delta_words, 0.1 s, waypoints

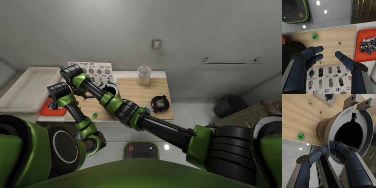R -329 579 347, 31 93 19, 84 -36 41, 0, tips 0 -10 144, 12 4 146, -12 5 146. L -499 622 298, -5 100 5, -98 -6 21, 30, tips 0 24 145, 12 -23 146, -12 -23 147. Base. Head 0 58. Camera 1702, 0 85 53, 100 0 0

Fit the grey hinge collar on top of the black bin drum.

R down 1 tipaway 1 tipright 1t500521490i500472481m500477486 L right 1 tipaway 0 open 1t500500500i500499500m500499500 B500499500 E498500
